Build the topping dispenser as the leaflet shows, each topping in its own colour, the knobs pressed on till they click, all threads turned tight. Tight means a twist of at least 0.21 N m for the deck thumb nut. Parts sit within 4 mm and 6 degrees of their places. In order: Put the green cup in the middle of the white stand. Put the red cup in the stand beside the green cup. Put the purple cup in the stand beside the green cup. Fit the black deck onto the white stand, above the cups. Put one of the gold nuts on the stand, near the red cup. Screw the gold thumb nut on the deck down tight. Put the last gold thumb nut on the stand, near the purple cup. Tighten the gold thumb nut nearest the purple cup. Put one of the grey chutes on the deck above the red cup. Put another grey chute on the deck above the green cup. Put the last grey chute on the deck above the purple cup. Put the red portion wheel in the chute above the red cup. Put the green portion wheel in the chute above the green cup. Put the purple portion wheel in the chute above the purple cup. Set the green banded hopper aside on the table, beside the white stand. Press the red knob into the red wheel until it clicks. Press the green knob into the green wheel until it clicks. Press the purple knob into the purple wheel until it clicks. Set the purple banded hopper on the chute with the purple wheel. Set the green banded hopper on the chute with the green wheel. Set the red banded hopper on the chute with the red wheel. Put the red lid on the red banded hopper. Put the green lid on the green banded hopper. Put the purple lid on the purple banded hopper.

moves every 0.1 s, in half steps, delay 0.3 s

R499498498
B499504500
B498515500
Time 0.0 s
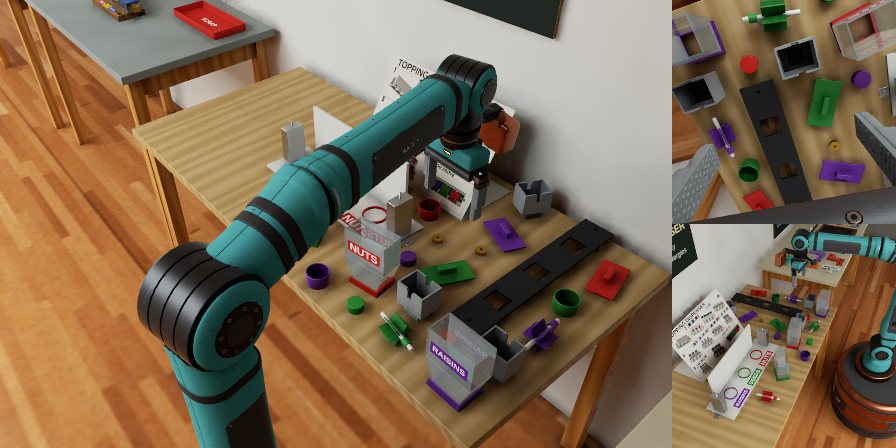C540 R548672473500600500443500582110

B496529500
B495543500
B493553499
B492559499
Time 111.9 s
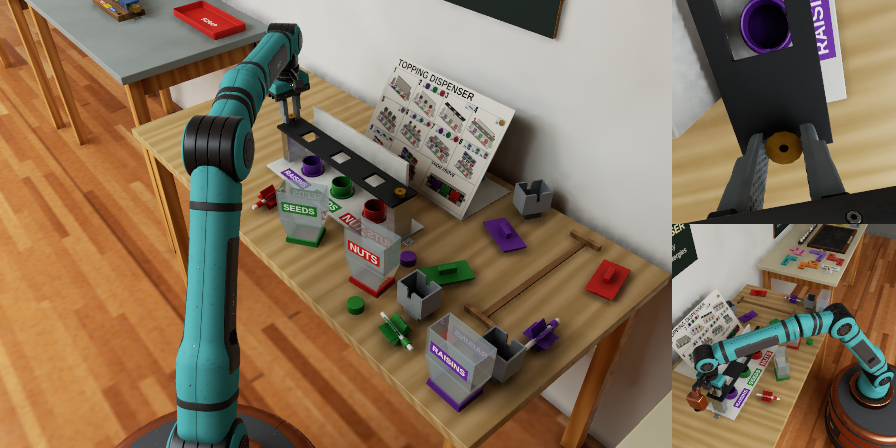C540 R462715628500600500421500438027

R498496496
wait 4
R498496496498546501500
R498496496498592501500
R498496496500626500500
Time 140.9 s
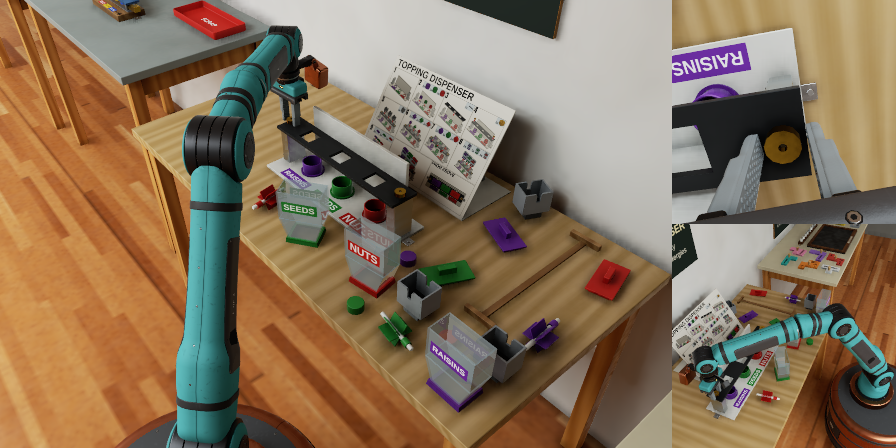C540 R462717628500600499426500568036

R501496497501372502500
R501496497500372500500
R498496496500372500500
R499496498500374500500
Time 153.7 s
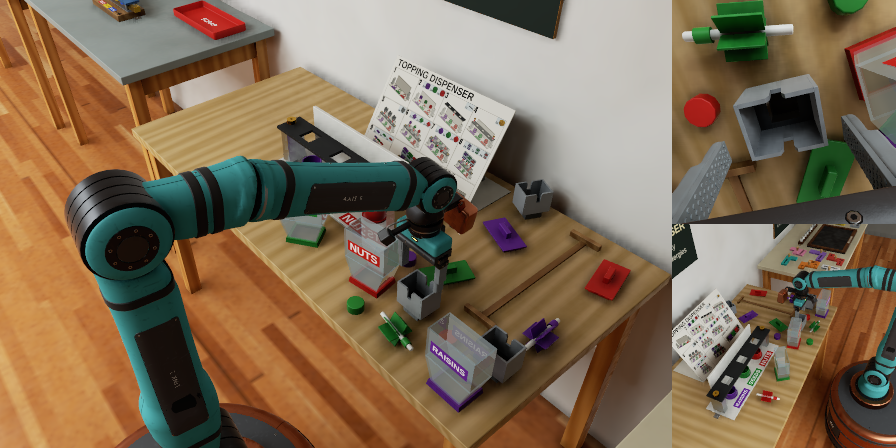C540 R537723476500600501439499579091

R497530499
R497518499
hold
hold
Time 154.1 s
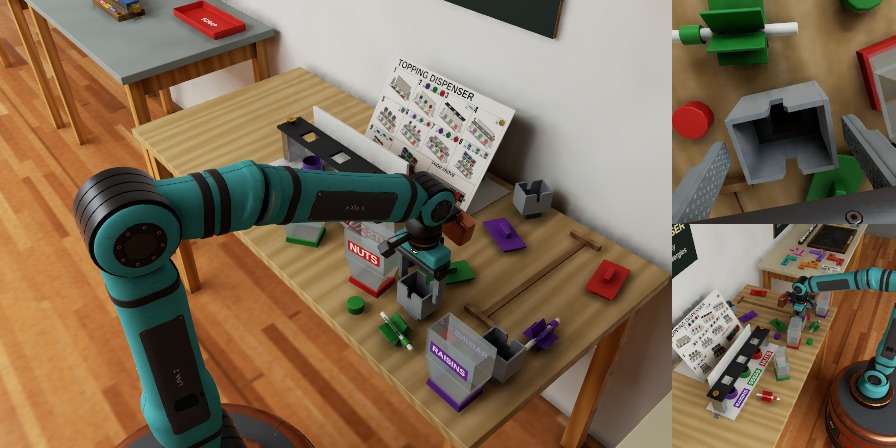C540 R537731476500600499438500579091

hold
R499498498502500499460
R499498498502500499460
R499498498500500500460
R500498500500500500460
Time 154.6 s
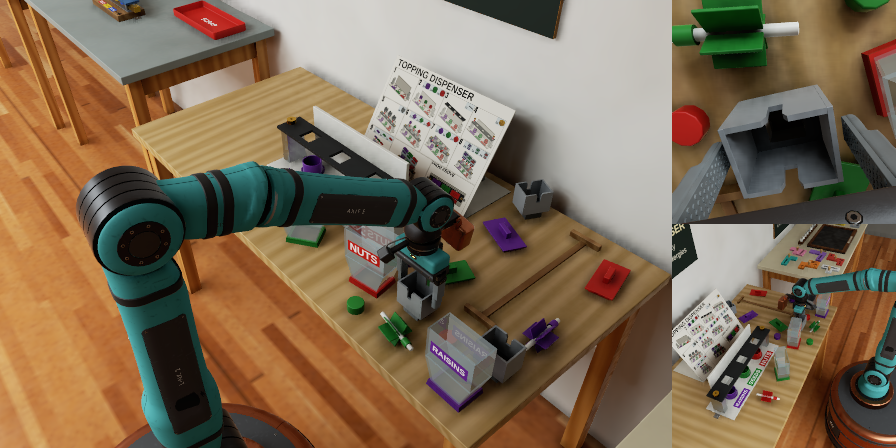C540 R537734476500600499438501579091

R500498500500500500490
R498498501500500500490
R497498499500500500490
hold
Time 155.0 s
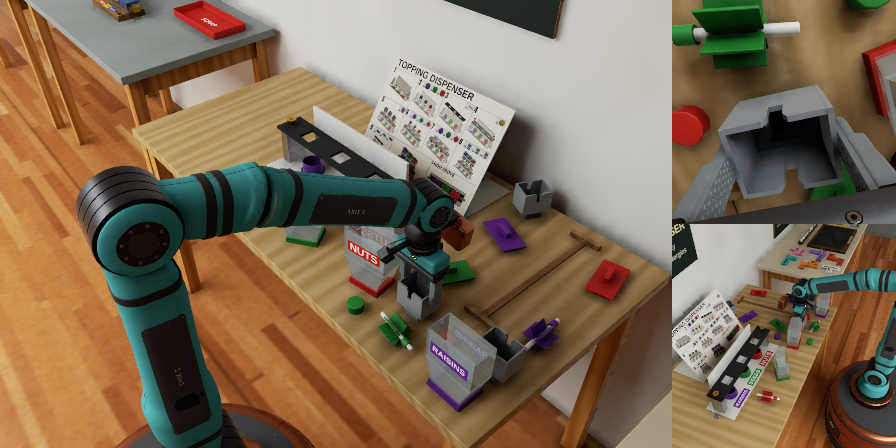C540 R537734475500600500438500579073

hold
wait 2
R499484498
R500468500
R506446506
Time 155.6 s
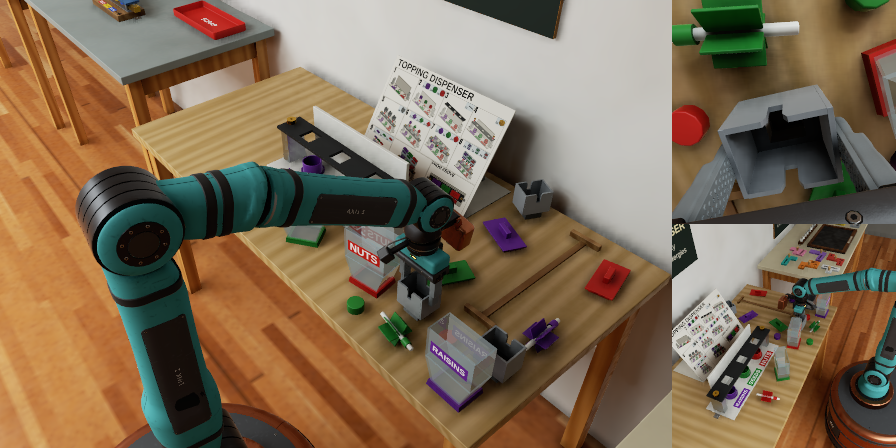C540 R537734476500600500438500579073

R514432517
R528424542
R536424565
R532428587
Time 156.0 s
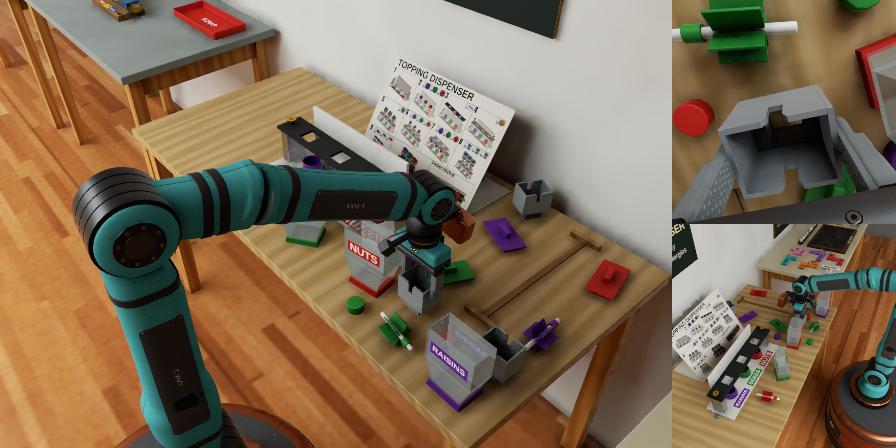C540 R537728476500600500438500579073

R518432600
R497434607
R480436609
R466438608
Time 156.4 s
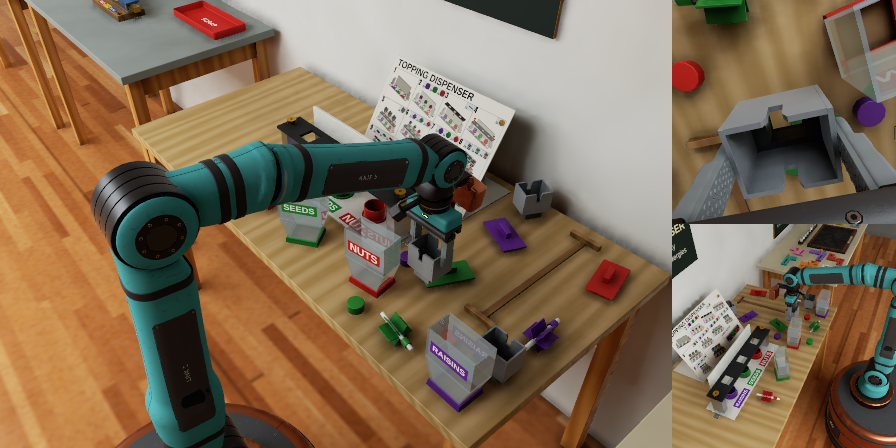C540 R543715488500600499438501579073

R458442607
R453446606
R449450606
R447456607
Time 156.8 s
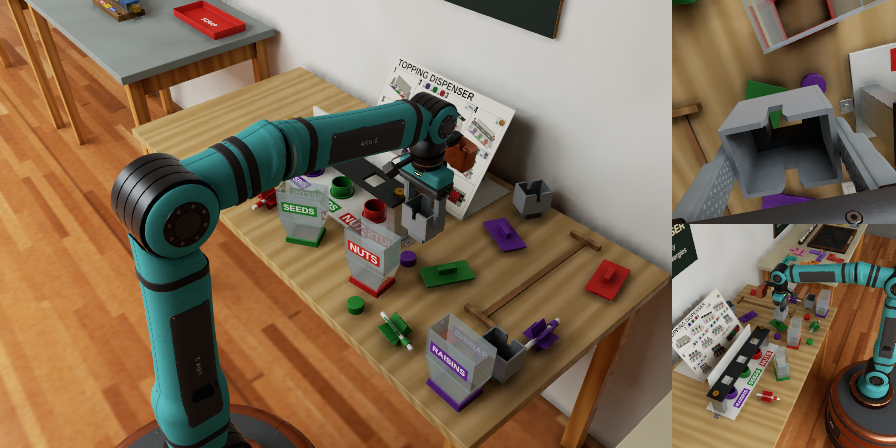C540 R540704508500600499438501579073

R445462608
R444472610
R447480611
R450488608
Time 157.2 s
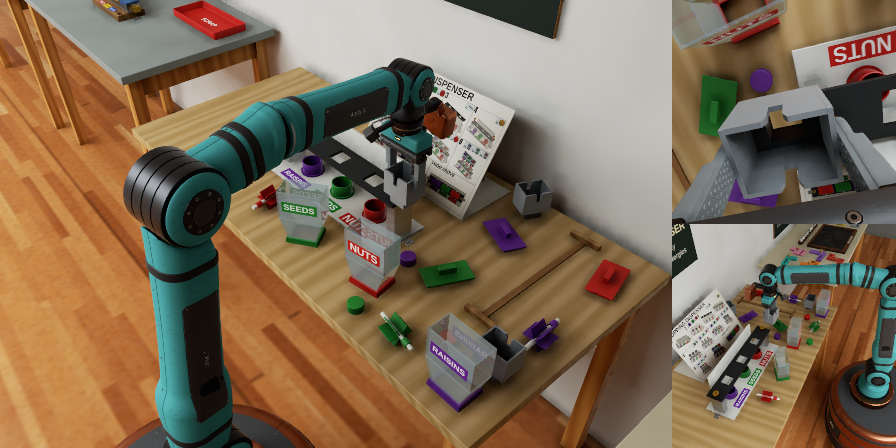C540 R531695527501600499438501579073

R455500597
R465514578
R476526556
R487530530
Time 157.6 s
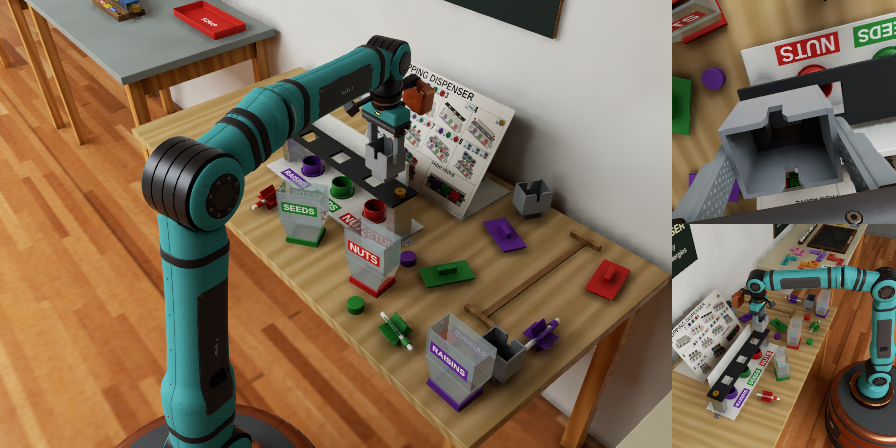C540 R521692547501600499438501579073

R494530510
R497518499
hold
hold
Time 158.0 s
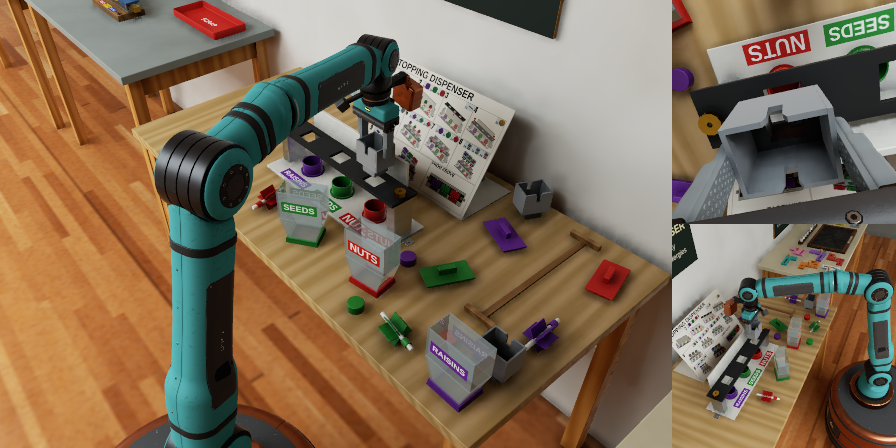C540 R517697557500600499438501579073

hold
hold
hold
R502496495
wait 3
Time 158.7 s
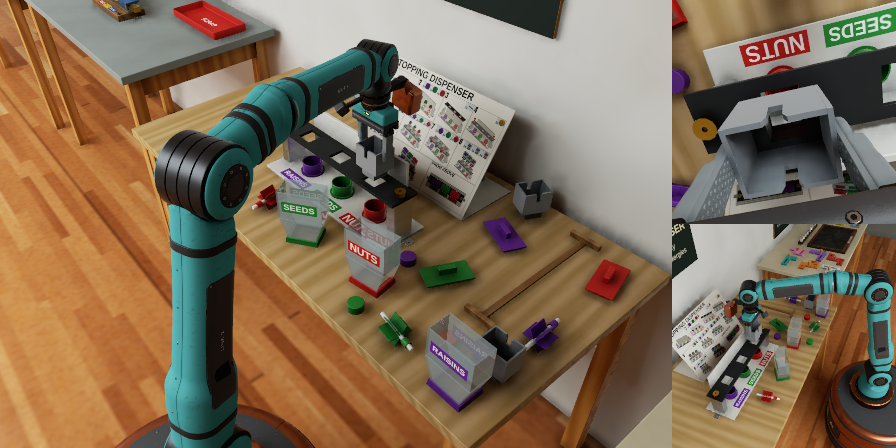C540 R517699557500600500438500579073

hold
R499498498
R499502498
R497506499
R499510498
R498510496
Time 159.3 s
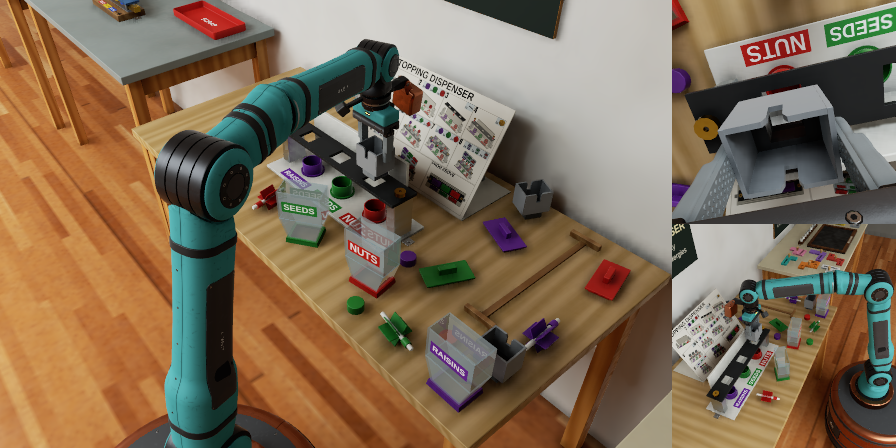C540 R517699557500600500438500579073

R500510496
R499510498
R499510498
R499510498
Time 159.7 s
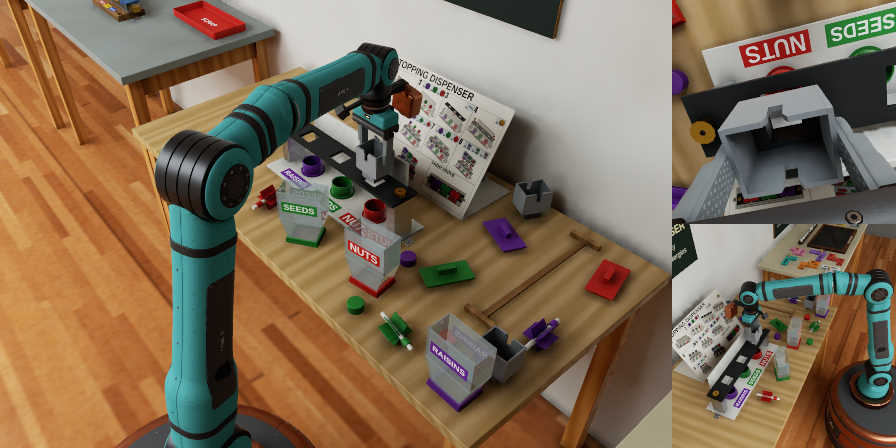C540 R517701557500600500438500579073

R501510497
R501510497
R499510498
R498510496
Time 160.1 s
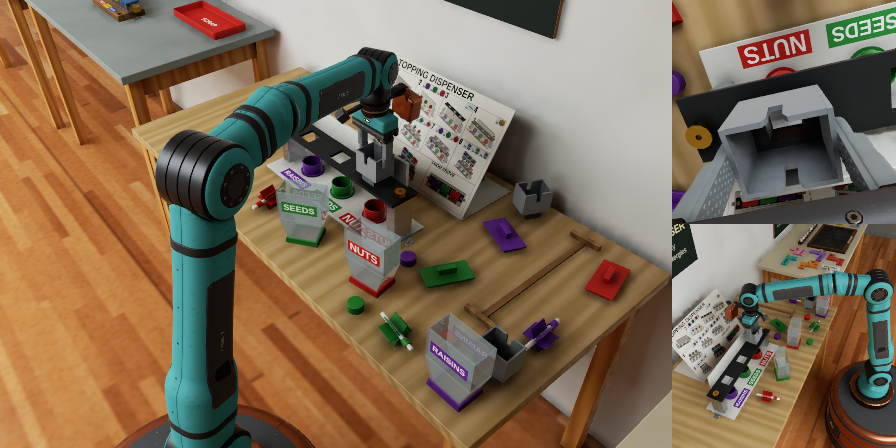C540 R517704557500600500438500579073

R498510496
R501510497
R499510498
R499510498
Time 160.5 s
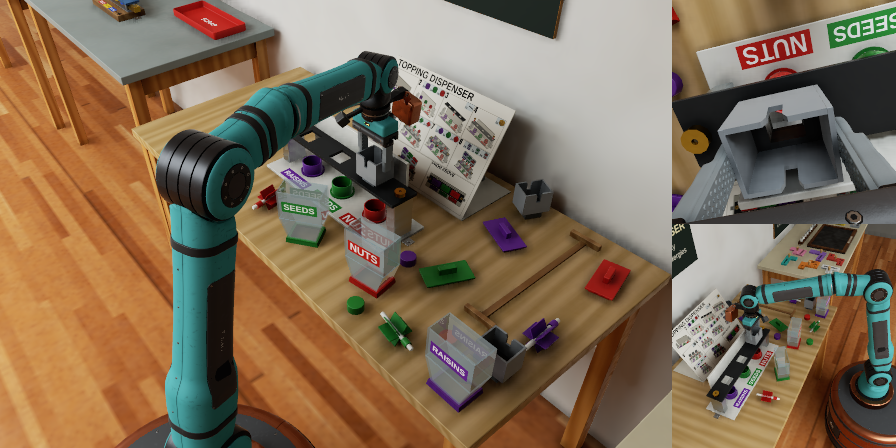C540 R517706557500600500438500579073

R499510498
R501506497
hold
R499496498
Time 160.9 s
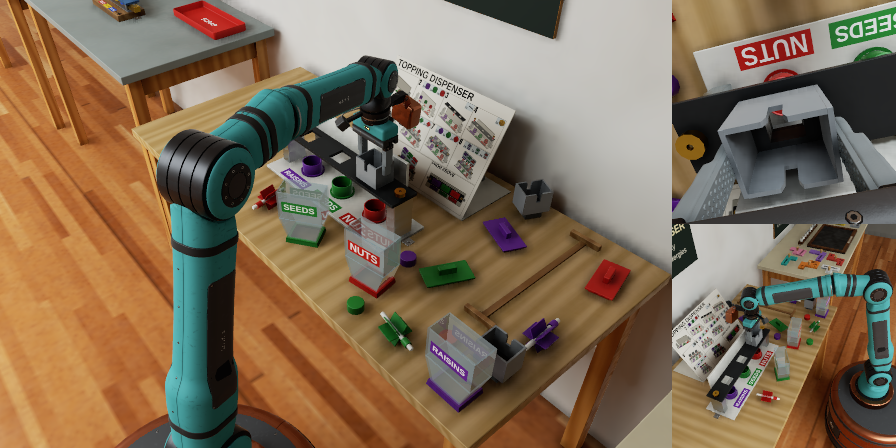C540 R517709557500600500438500579073

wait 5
R501498497500500500511
hold
hold
hold
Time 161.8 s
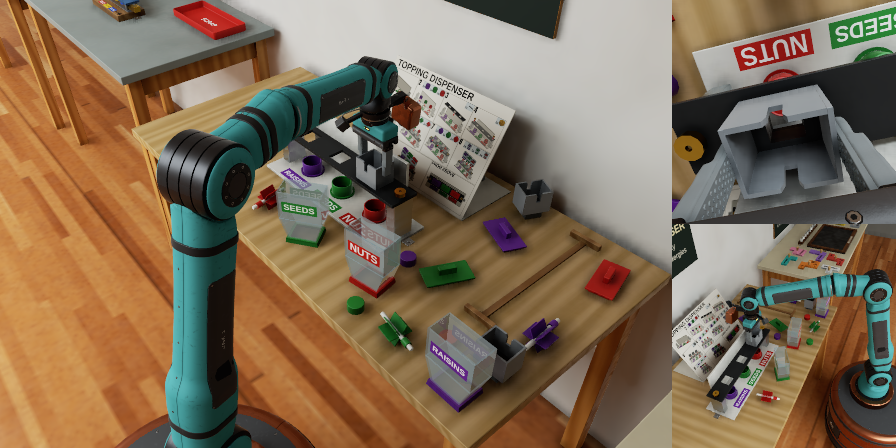C540 R517709557500600500438500579073

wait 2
R500482496
R500466496
R500444496
R502432492
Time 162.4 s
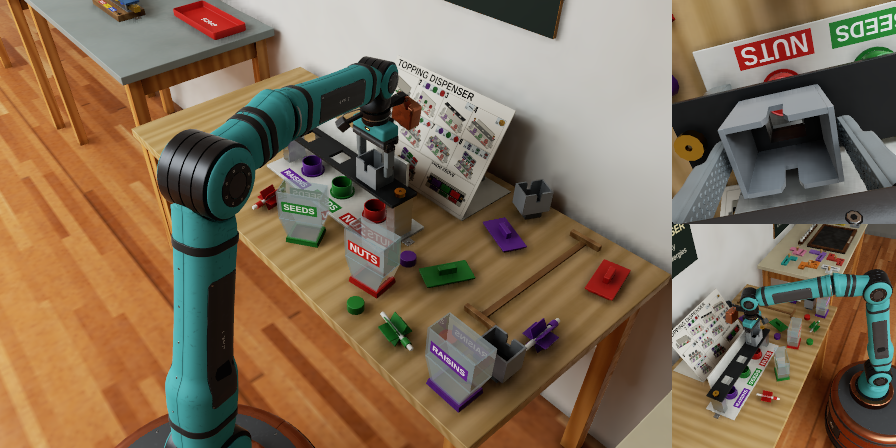C540 R517709557500600500438500579084

R511430474
R521438452500500500506
R533452423
R542464402
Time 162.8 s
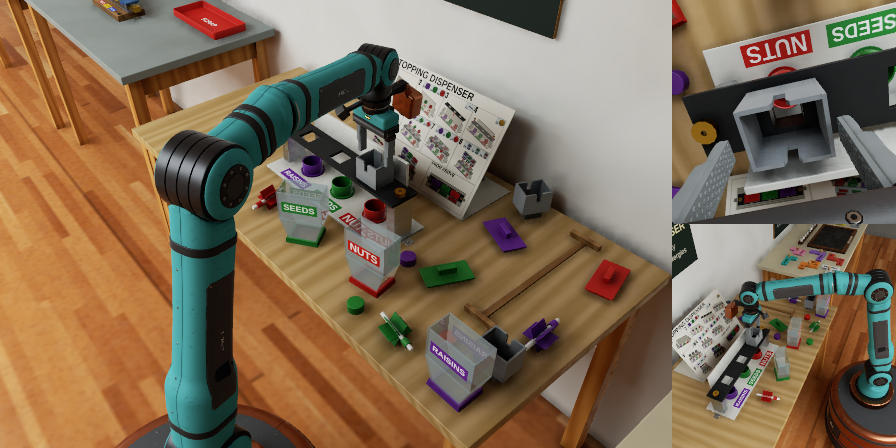C540 R518700557500600500438500579084

R548478387
R549488382
R551496381500498500500
R550502379
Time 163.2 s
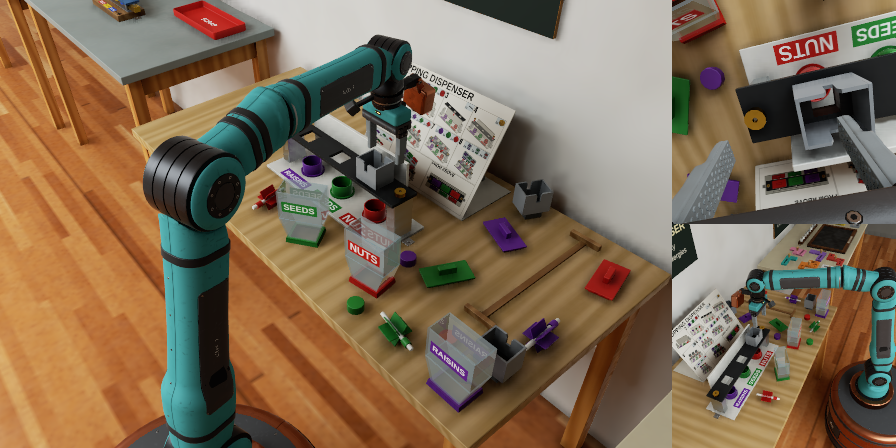C540 R524692543500600500438500579084

R550506379
R549510382
R549514382
R550518384
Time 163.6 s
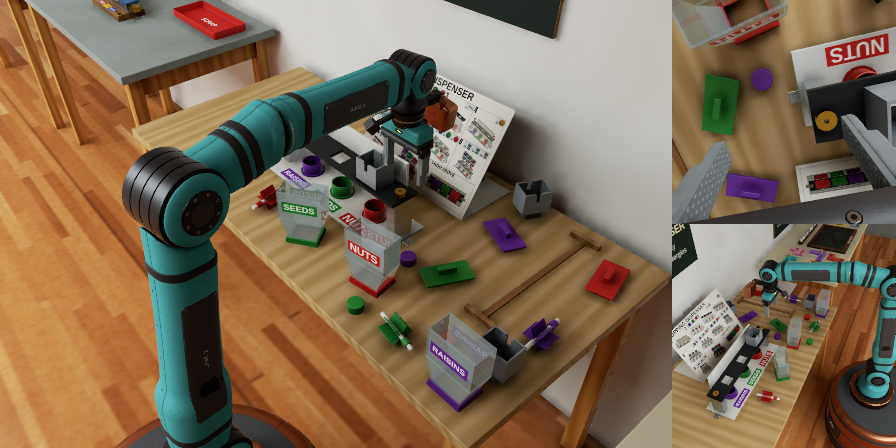C540 R533691522500600500437500578090

R550520384
R550522384
R548524384
R548526384499498498500
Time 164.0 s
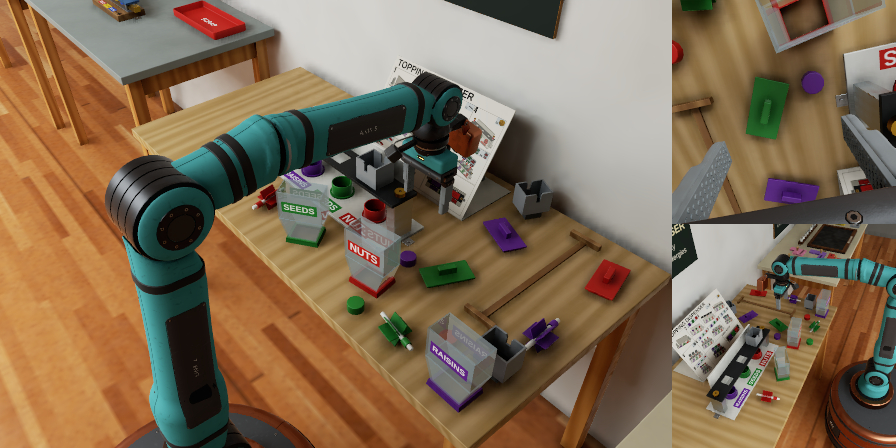C540 R542694501500600500437500578090

R548526384
R550528384
R551528385
R549528386
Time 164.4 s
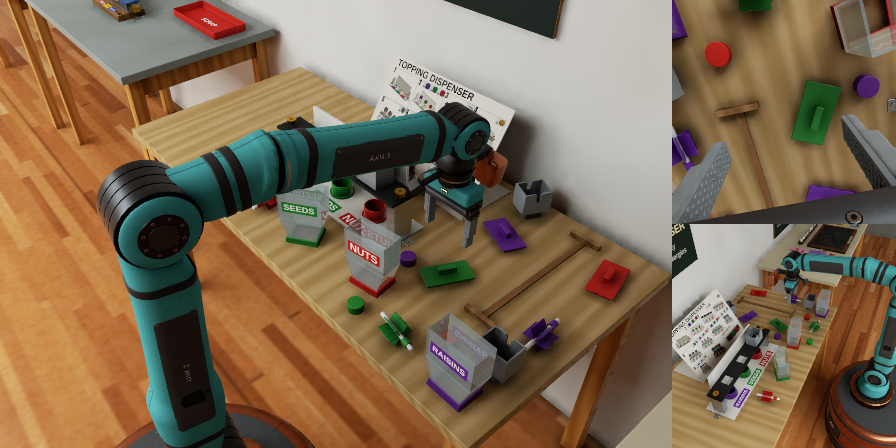C540 R551699480500600500437500578090

R549530386
R548532387
R548536392
R544540401
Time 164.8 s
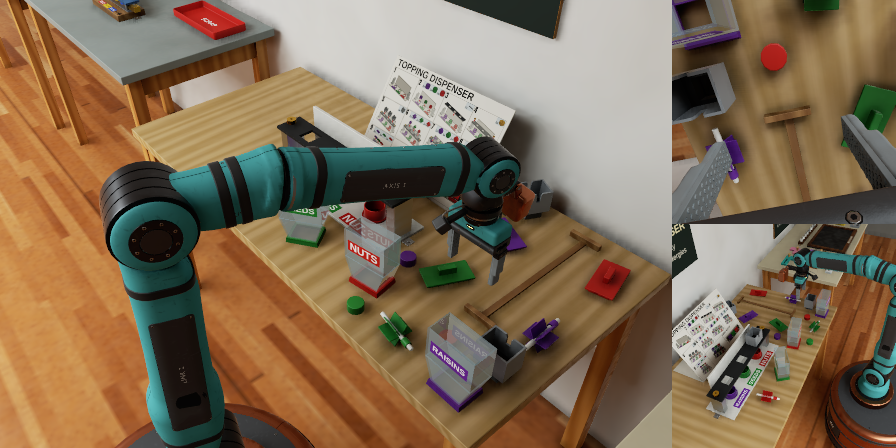C540 R560705460500600500437500578090

R534548420
R524552444
R512548468
R505538488
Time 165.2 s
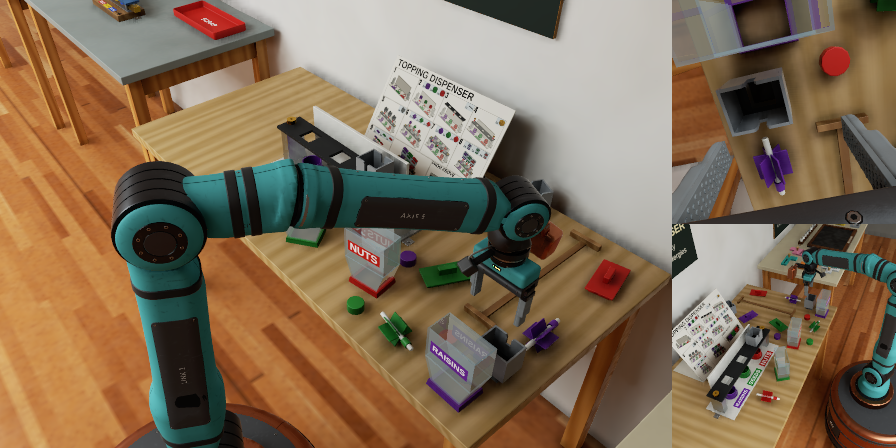C540 R569711441500600501437500578090

R499522498500498500500
R498508501
hold
hold
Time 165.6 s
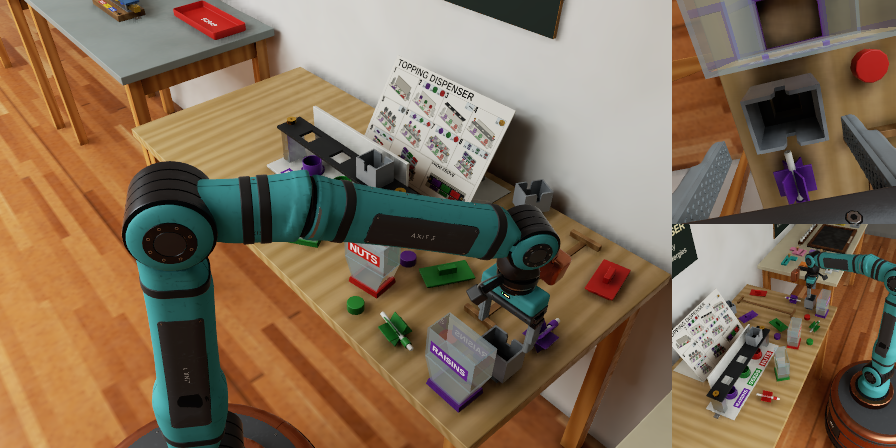C540 R571720435500600500437500577090

hold
hold
R496498502
R496498505
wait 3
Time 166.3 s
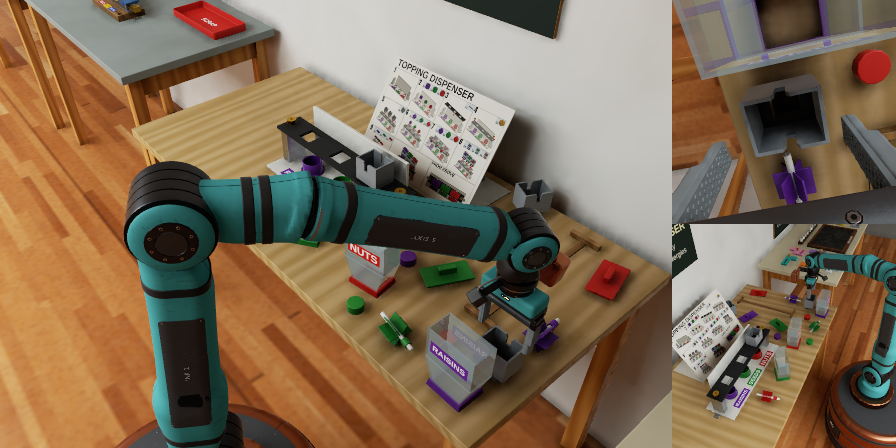C540 R571721435500600500436500577090

R497506499
R497516499
R497534499499502498500
R497546499
R497550499
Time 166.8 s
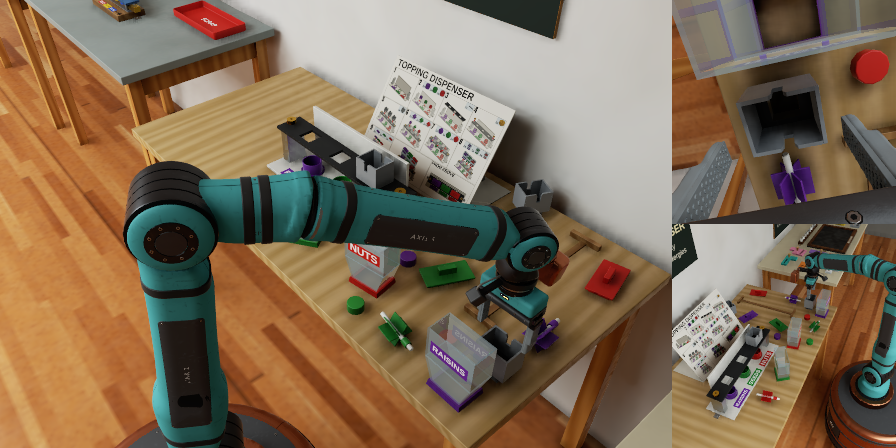C540 R571721435500600500436500577090

R497546499
R497532499
R498518501
R498506501
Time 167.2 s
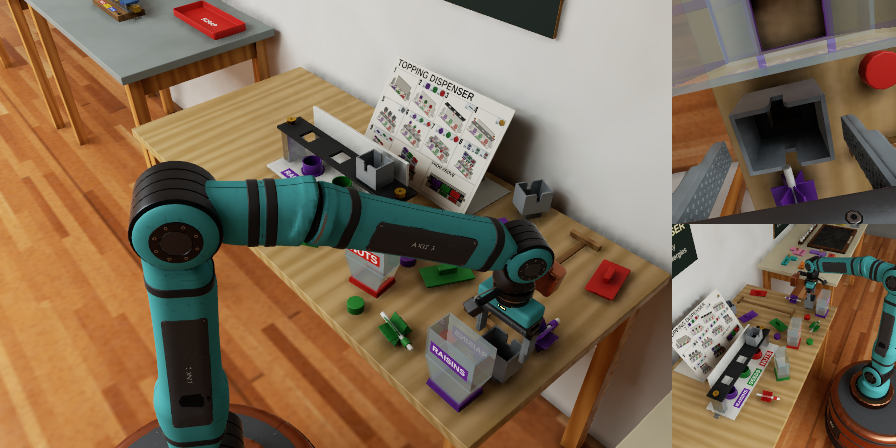C540 R571729435500600500437500578090

hold
hold
R497498499500500500460
R497498499500500500460
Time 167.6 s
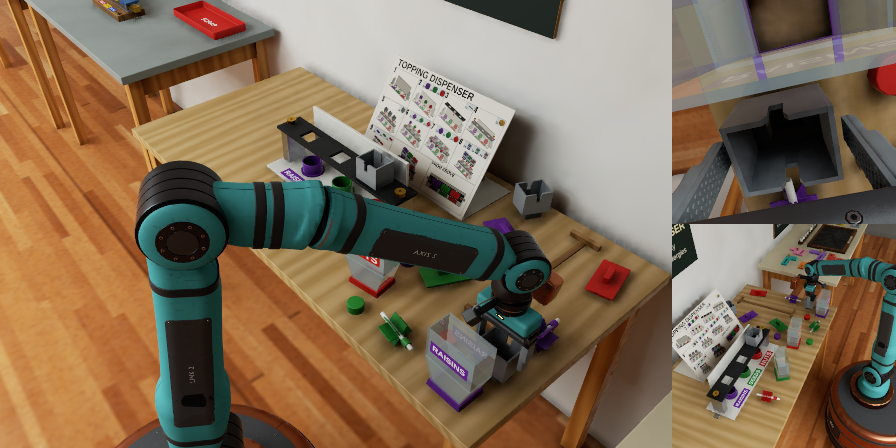C540 R571733435500600500437500578090

R497498499500500500460
R498498501500500500490
R498498501500500500490
R498498501500500500490
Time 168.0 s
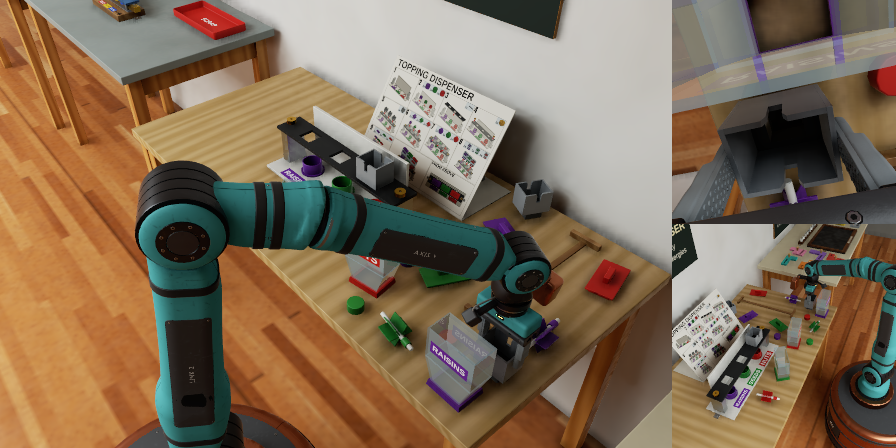C540 R571734435500600500437500578073

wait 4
R497482499
R496464502
R492438511
R485422527
R472414552
R460416577
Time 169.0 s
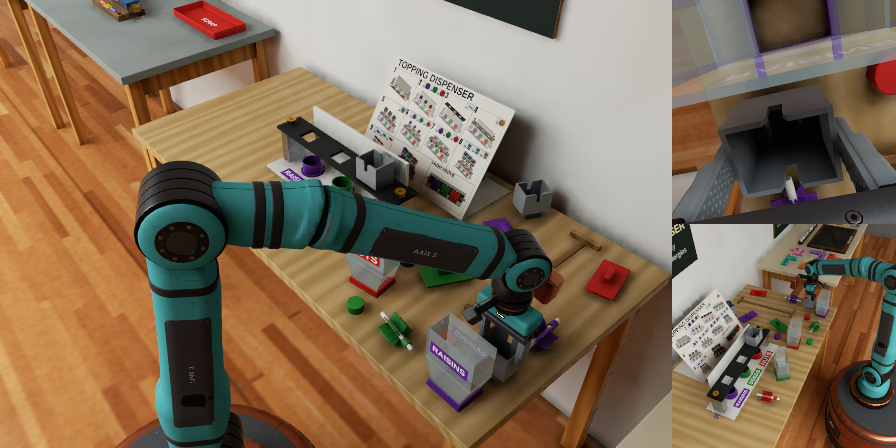C540 R571731435500600500437500578073

R452424595
R447432602
R445438608
R442442610
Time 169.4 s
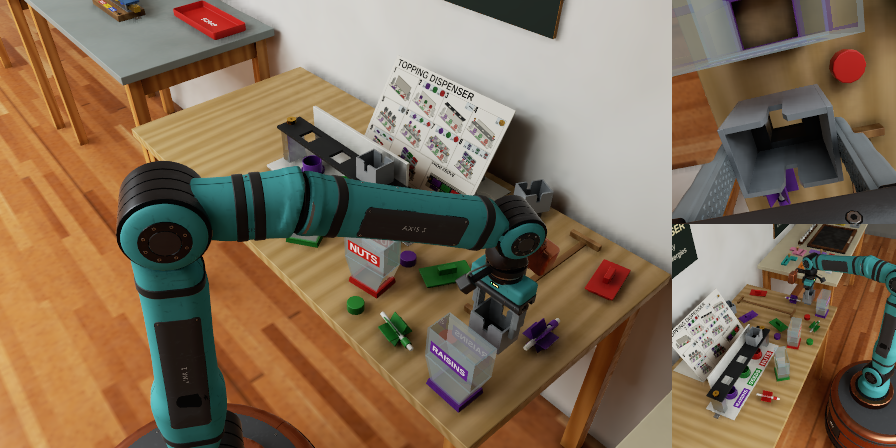C540 R567717443500600500437501578073

R443448611
R443450611
R442452614
R442454614
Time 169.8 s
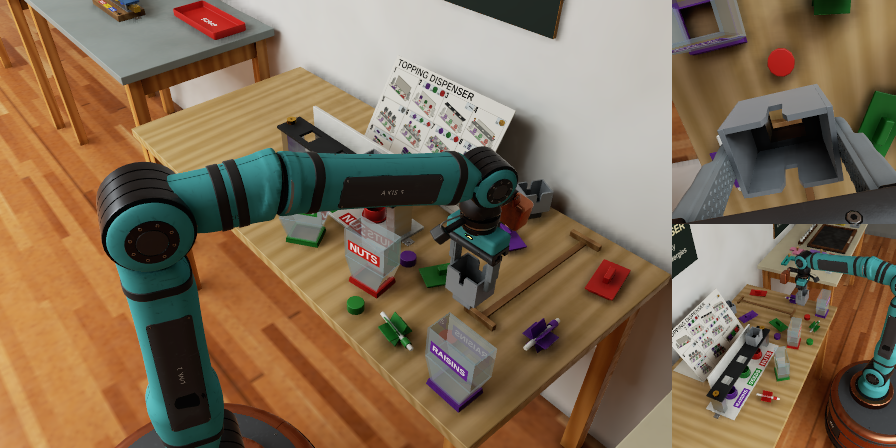C540 R557706462501600499437501578073

R440456615501502502500
R442458614
R443460616
R441462617
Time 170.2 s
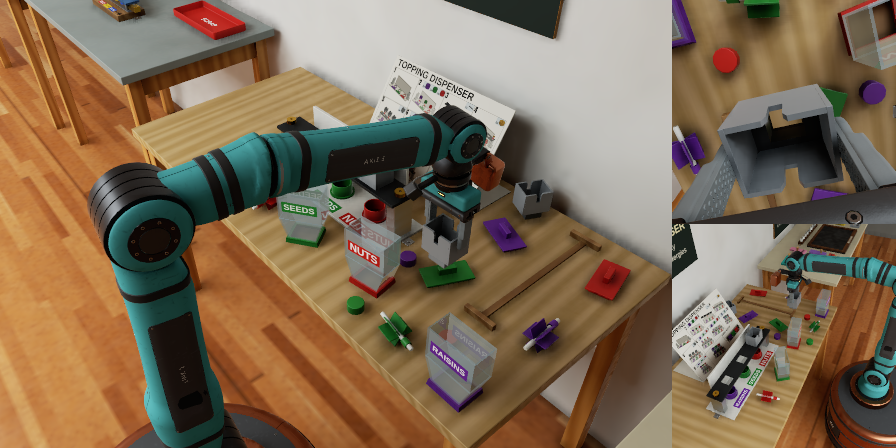C540 R547698482501600499437501577073

R441466617
R439468618
R439472618
R440476620
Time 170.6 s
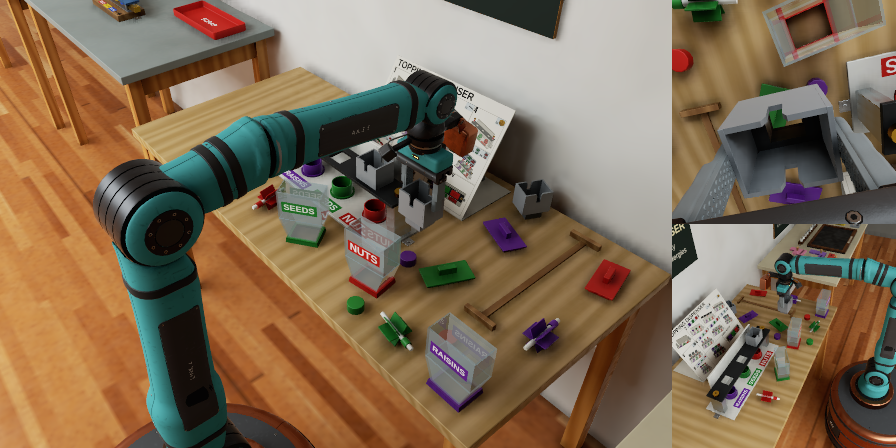C540 R537691503500600499437501578073

R439478618
R440482620503502501500
R440486620
R440490620
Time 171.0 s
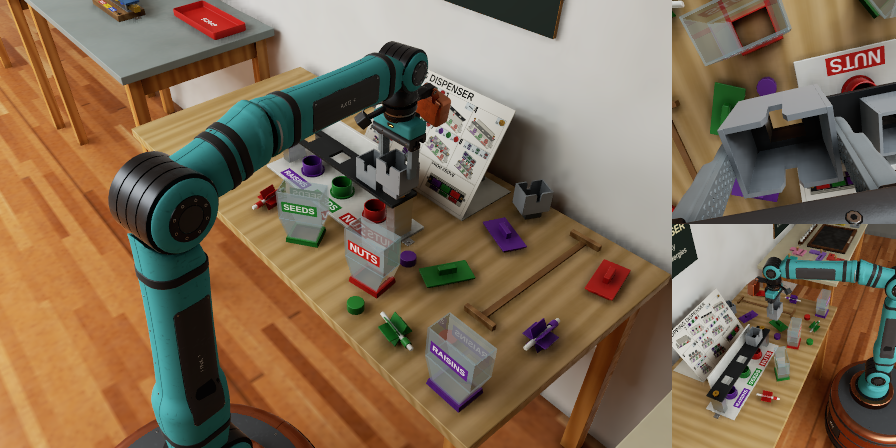C540 R526686524500600499437501578073

R440494620
R440498620
R439504618
R441512617
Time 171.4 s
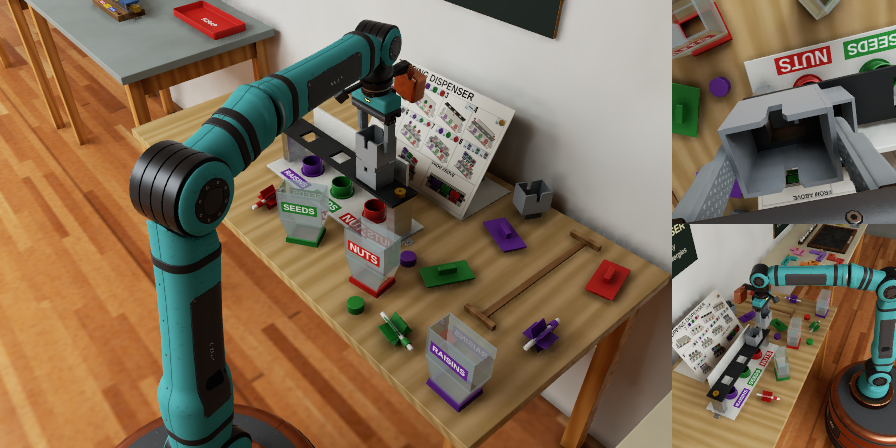C540 R515683546500600500438500579073

R443526611
R448540601
R460554577
R474560548
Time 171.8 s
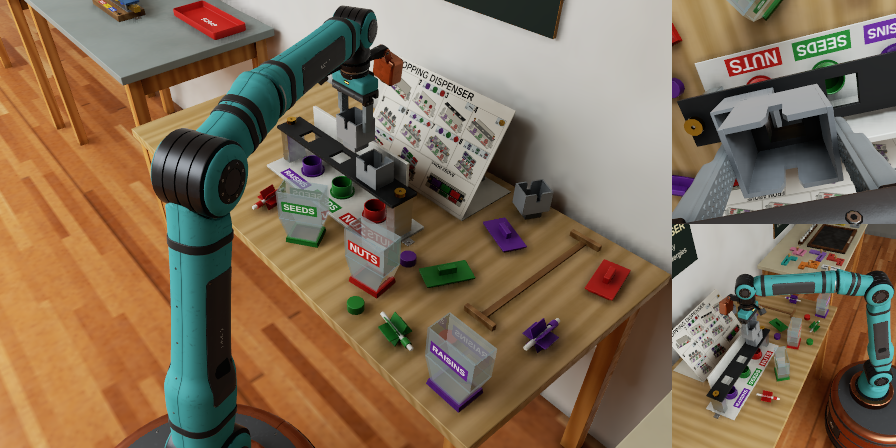C540 R505684567500600500438500579073

R486556521
R494542506
R497524499
hold
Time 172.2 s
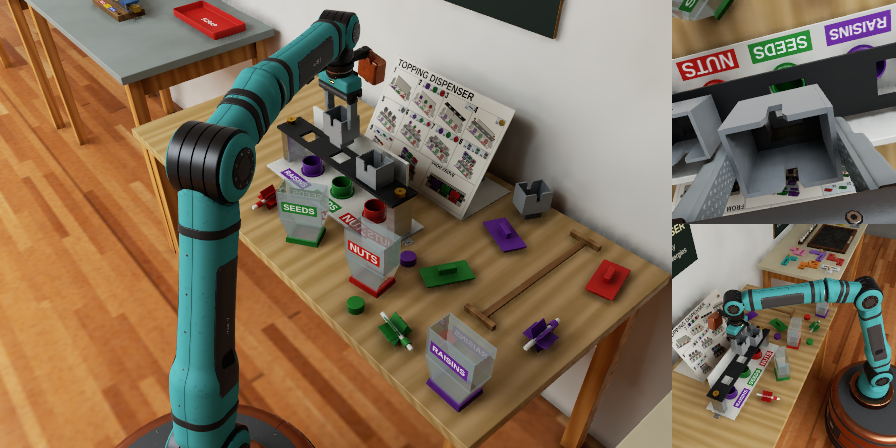C540 R497693583500600500438500579073

hold
R501496497
hold
hold
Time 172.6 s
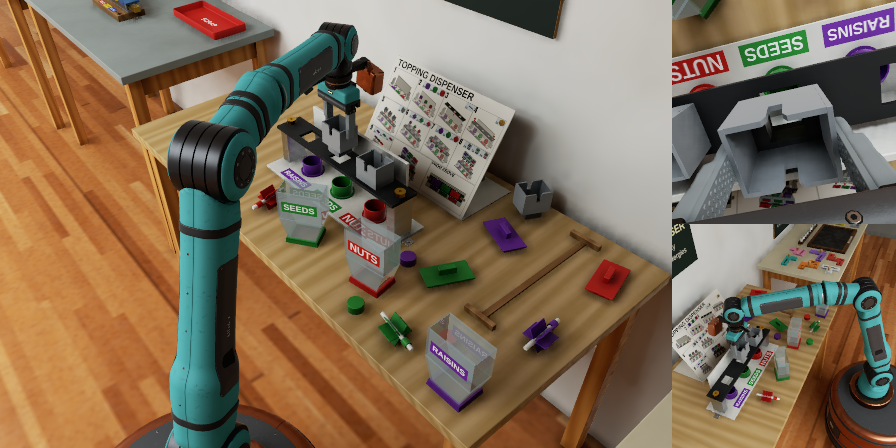C540 R496699584500600500438500579073

hold
R500496496
R502496495
hold
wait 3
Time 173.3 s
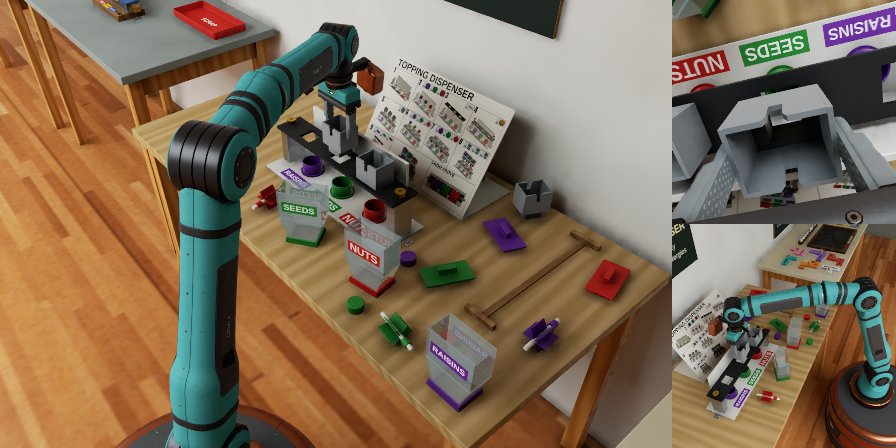C540 R497699584500600500438500579073

R498500496499502498500
R498504496
R498506496
R499508498
R499510498
R499510498
